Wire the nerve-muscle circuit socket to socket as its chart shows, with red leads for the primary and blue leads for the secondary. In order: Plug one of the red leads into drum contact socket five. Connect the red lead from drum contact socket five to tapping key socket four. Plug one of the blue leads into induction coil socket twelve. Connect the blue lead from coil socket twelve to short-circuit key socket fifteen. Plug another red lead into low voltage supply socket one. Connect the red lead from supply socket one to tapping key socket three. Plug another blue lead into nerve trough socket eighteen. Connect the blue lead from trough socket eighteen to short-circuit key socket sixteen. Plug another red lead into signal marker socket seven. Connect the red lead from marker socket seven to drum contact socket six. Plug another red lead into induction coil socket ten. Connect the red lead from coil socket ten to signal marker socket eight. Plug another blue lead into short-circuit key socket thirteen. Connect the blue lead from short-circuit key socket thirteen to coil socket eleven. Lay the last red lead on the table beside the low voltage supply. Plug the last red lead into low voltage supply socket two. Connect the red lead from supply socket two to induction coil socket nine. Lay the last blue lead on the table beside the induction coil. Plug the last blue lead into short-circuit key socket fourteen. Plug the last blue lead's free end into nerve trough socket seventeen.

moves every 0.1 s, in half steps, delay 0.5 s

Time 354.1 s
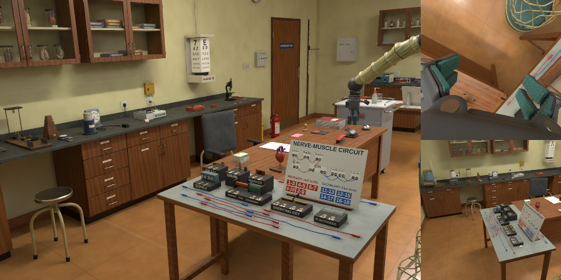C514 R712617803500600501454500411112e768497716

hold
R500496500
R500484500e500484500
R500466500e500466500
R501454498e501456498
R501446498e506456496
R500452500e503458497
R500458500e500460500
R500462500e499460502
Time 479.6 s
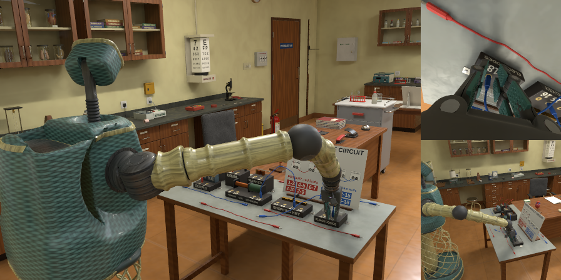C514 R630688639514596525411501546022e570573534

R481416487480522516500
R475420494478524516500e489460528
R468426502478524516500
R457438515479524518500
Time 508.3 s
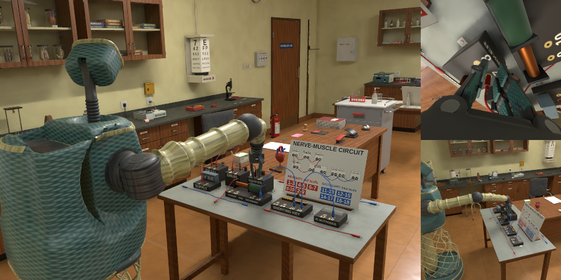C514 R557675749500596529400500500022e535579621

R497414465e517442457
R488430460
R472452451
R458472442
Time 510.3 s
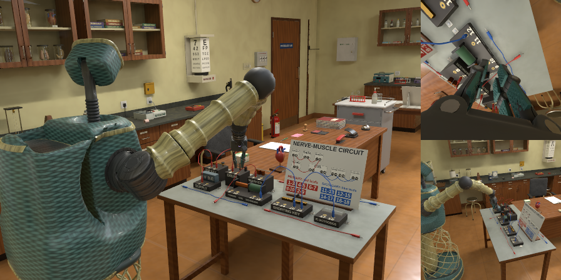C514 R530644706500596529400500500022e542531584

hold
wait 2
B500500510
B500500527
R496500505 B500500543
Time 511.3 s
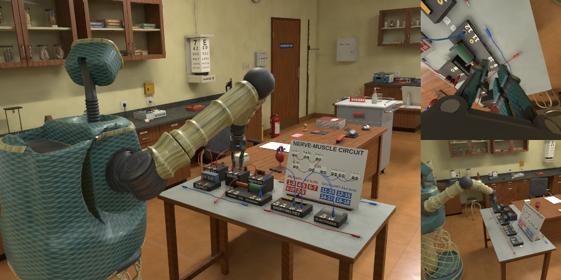C514 R527644709499596529400500498022e541531586

R501498498500500500500 B500500534
R503498497 B500500516
R506498496
hold
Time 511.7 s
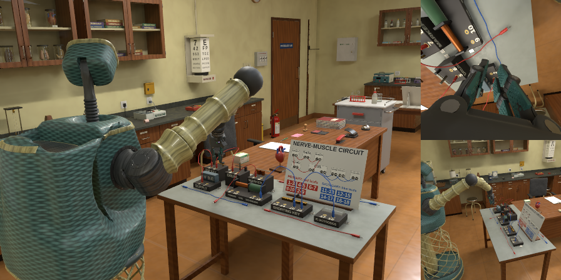C514 R499644731495596528402500481022e534531610

hold
hold
R501504498496502499500
R502508494492506497500
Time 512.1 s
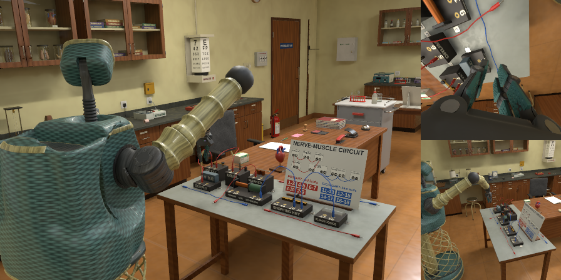C514 R484645739493596527404501472022e527531625

R505514491486510497500
R506522487478514497500
R509528486472516495500
R510532484468518494500
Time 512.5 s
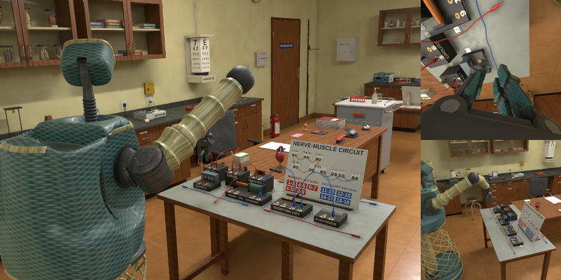C514 R484645739493596527404500473022e528531625

R510532484468520495500
R510532484467520497500
R511534485469520498500e483538539
R511534485469520498500e485544537
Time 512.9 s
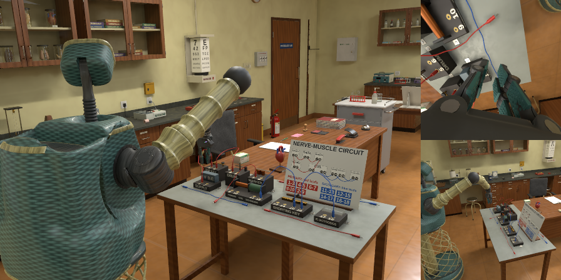C514 R486648736497599515402500481022e525532628

R511534485468518500500
R513534487468518502500
R513534487467520504500
R515536486467520504500
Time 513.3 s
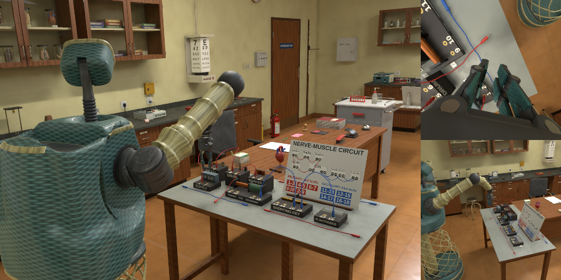C514 R489655733500600491400499496022e519536637

R517536487469518504500
R515536486471518505500
R517536487470520507500
R517538487470520509504e502582524
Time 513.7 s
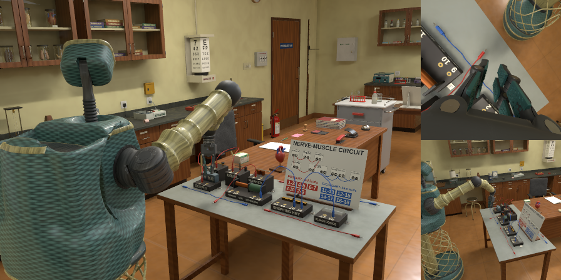C514 R491663730496595468401499511022e516547645

R519540487469518511500e501588522
R520540486469518511509e501590517
R517542487472518509500
R515544486475516511504
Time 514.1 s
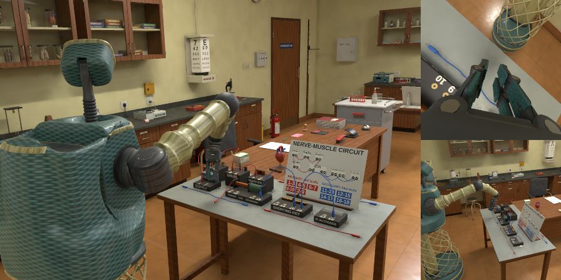C514 R495671727486584448403500526022e514560652

R508544488482512509500
R506540489488508504500
R501530492
R499520496
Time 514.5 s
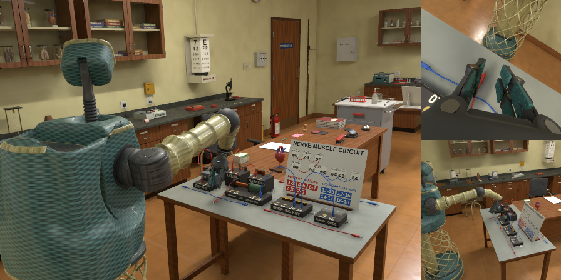C514 R499679724471569434408500540033e514578657

hold
hold
hold
R495506496500500500492
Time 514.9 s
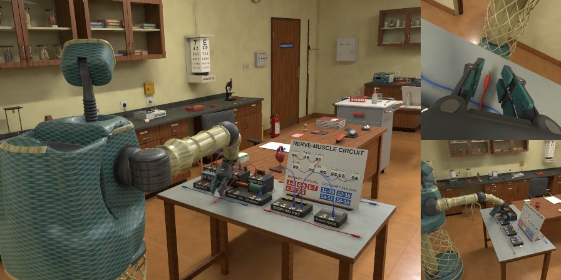C514 R501688722462559429412500547036e514594658

R492512493500502500482
R492518491
R492520491
R494520494
R498518499
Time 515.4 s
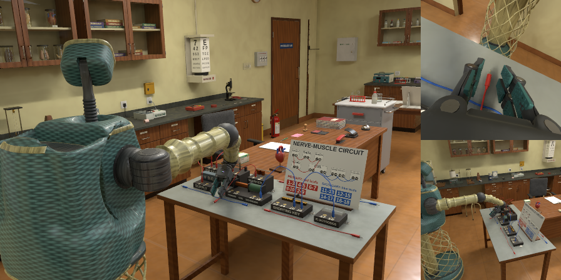C514 R501690721462559428412500547036e513596659

R499514502
R500508500
R500508500
R500508500500502500491
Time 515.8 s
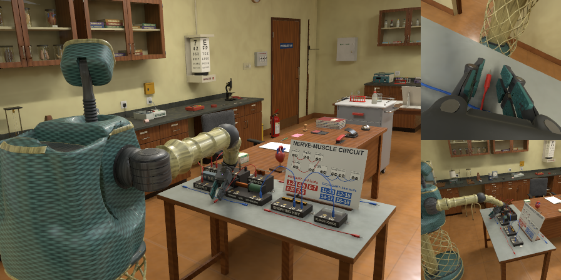C514 R499694720462559429412500548028e514597658

R500508500500502500491
R498508499500500500491
R498508499502500501494
R498508499502500501494
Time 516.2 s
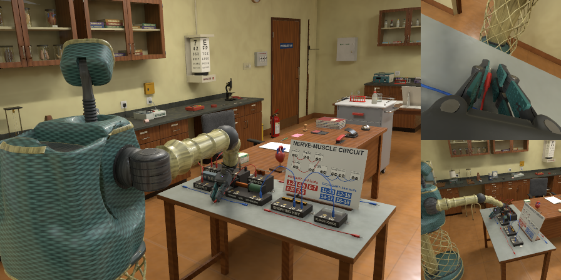C514 R499696719462559429412500548018e513599659

R498508499500500500494
hold
R498500499
R498492499
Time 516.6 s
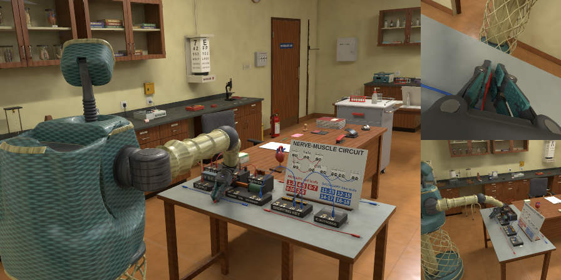C514 R499696720461558429412500548012e513599659

R498474499503500499500
R500454500
R503442505508500496500e519448487
R504440508513502494500
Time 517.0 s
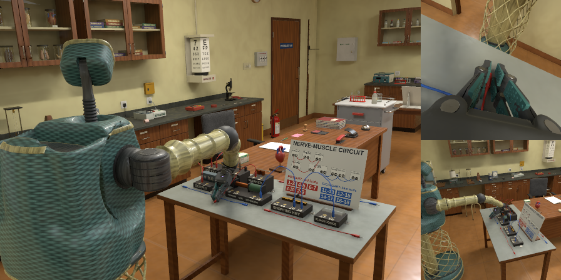C514 R499696720461558429412500548011e513599659

R506442513518502489500
R509444516524502485500
R511448523529504482500
R516454529534504482500
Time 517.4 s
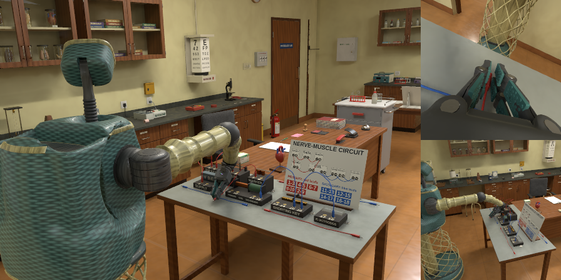C514 R499691720461560430412500548011e515593658

R521460532534504482500
R521464537534504482500e511438472
R520470541532504481500
R522474541532502481500
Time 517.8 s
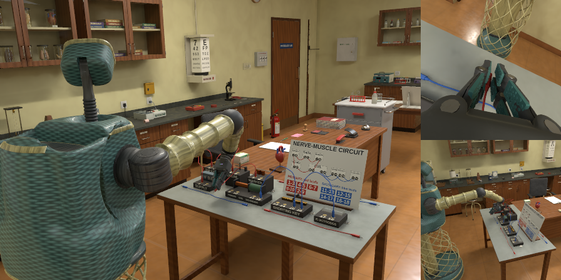C514 R501678722466571439413501549011e519577653

R524474542532502479500
R524474542532504479500
R523474544532504479500
R525476544532504479500e491456484
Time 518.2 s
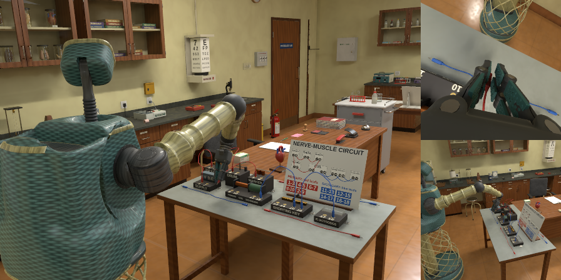C514 R505670729475588459414500552011e522561647

R525478544532504479500e487458487
R523478544532504479500e479458493
R523476544532504479500e474460495
R524478546533504477500e466460499
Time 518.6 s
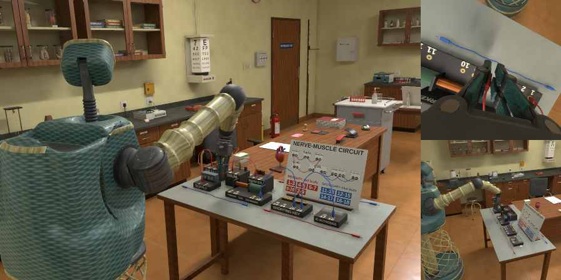C514 R510664738489598482416500554011e520550643

R526482547531504477500
R526490549531504477500
R526502549531504477500
R526514547529502478500
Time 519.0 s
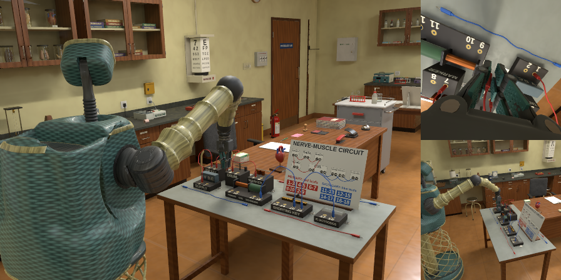C514 R516659748504600506417500556011e517540641

R525526544525502481500
R523536539520504484500
R518538529514502490500e442528542
R512536521508500494500e469530530
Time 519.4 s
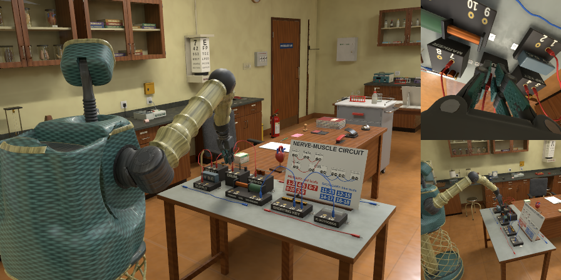C514 R522655758520594528419500558011e508533643

R509526511e485524520
R504518506e492516512
R499508502e496508505
R500502500e497504503
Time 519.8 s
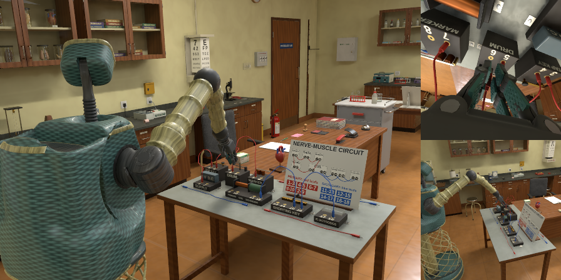C514 R528660768533583544420500560011e492534652

hold
hold
hold
hold
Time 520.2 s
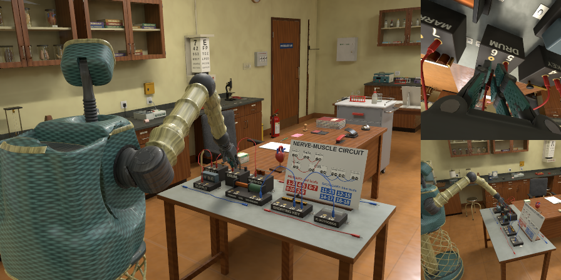C514 R530666771535581547420500560011e489539656

hold
R503508499
R503518497
R503524497501500498500
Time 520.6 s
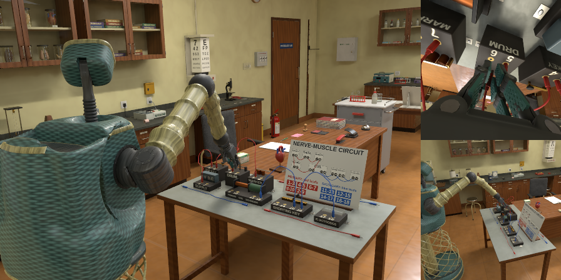C514 R530666771535581547420500560011e488540657

R503526499
R501522498
R501516498
R500510500e505508504
R498506499e508506501
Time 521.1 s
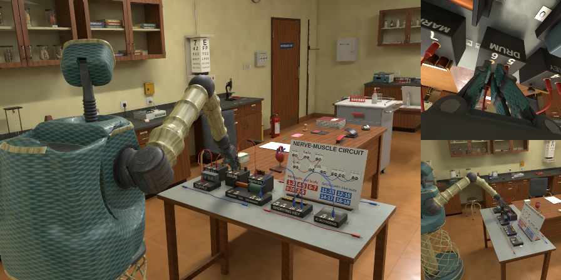C514 R530669771535581547420500560011e488541657

R500504500e504504501
Re499502502
hold
hold
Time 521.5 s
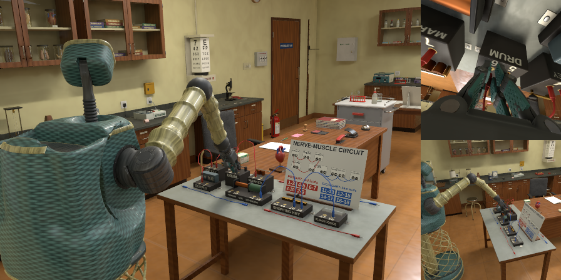C514 R531673771536580548420500560011e485544660

R500502500495500503500
R500502500489502507500
R501502498485500512500
R501500498482500515500
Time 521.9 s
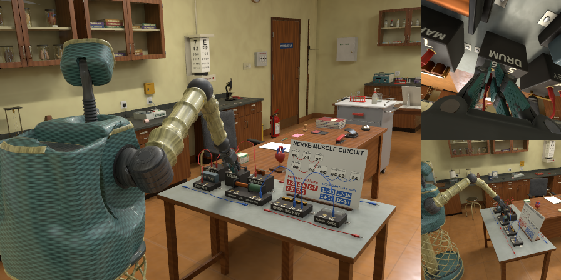C514 R531674771536580547420500560011e486544660

R503500499477500518500
R503502499477500518500
R503504497479500518500
R504506495480500516500
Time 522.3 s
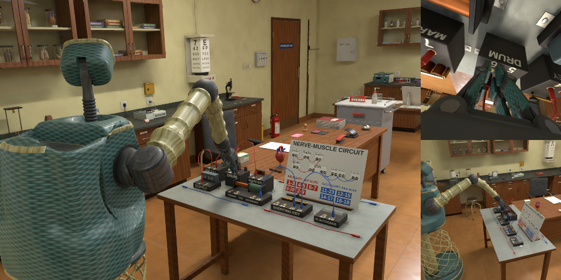C514 R530674771534584543420501560011e492545658

R503510497486500510500
R503520497
R501526496
R503526497
